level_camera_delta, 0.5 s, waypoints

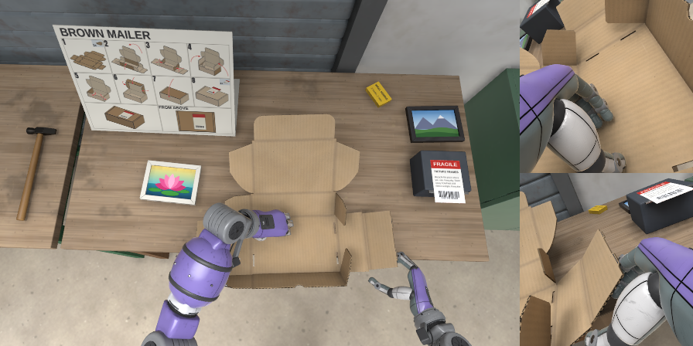R 296 888 28, -68 62 39, 49 -1 87, 50, tips 15 14 125, 21 80 125, 4 79 125, -13 80 121. L 29 916 119, -2 100 0, -98 -2 -19, 40, tips 15 -19 124, 21 -75 126, 4 -74 125, -13 -75 121. Base. Camera 1784, 0 95 30, 100 0 0

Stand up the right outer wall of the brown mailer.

R492473535497445474499t499501500i500499501r500500500 L499516498499500504508t500500500i500486501m500500500r500500500 B500500500
